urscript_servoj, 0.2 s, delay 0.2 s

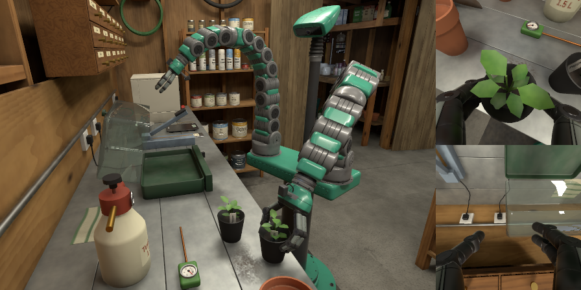R joints -1 0 5 20 -27 18 -66, 639 -340 372, 67 -24 -70, 34 94 0, 79, tips 0 -49 146, 12 47 147, -12 47 147. L joints 13 9 15 23 -8 9 59, 727 446 65, 61 -3 -79, -5 -100 0, 64, tips 0 42 145, 12 -39 146, -12 -39 147. Camera 1194 829 532, -57 -75 -33, -79 61 -2
servoj([-0.0160, 0.0044, 0.0866, 0.3570, -0.4678, 0.3199, -1.1517]) # right
rq_move(95) # right
set_thumb([0.000, -0.049, 0.146]) # right
set_index([0.012, 0.047, 0.147]) # right
set_middle([-0.012, 0.047, 0.147]) # right
servoj([0.2265, 0.1596, 0.2535, 0.3961, -0.1365, 0.1549, 1.0232]) # left
rq_move(125) # left
set_thumb([0.000, 0.042, 0.145]) # left
set_index([0.012, -0.039, 0.146]) # left
set_middle([-0.012, -0.039, 0.147]) # left

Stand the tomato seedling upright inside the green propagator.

rq_move(94) # right
set_index([0.012, 0.048, 0.147]) # right
set_middle([-0.012, 0.048, 0.147]) # right
servoj([0.2129, 0.1373, 0.2170, 0.3693, -0.0997, 0.2103, 1.0711]) # left
rq_move(156) # left
set_thumb([0.000, 0.024, 0.142]) # left
set_index([0.012, -0.022, 0.143]) # left
set_middle([-0.012, -0.021, 0.144]) # left
